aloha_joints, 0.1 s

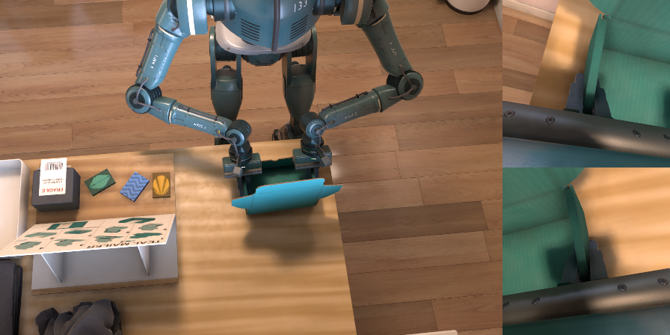R joints 32 32 -65 110 11 -77 64, 458 -101 795, 57 5 -82, 7 -100 -1, 10. L joints 39 34 -77 111 11 -80 80, 443 108 785, 57 2 -82, 6 -100 1, 9. Torso joints 412. Base. Camera 965 -155 2323, -36 5 -93, 8 100 2
[0.685, 0.589, -1.351, 1.929, 0.200, -1.394, 1.403, 0.08, 0.550, 0.556, -1.134, 1.918, 0.193, -1.344, 1.113, 0.09, 0.412, 0.000, 0.000, 0.000]

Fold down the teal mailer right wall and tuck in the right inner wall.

[0.687, 0.590, -1.353, 1.923, 0.200, -1.399, 1.398, 0.00, 0.536, 0.556, -1.136, 1.885, 0.183, -1.303, 1.113, 0.07, 0.412, 0.000, 0.000, 0.000]
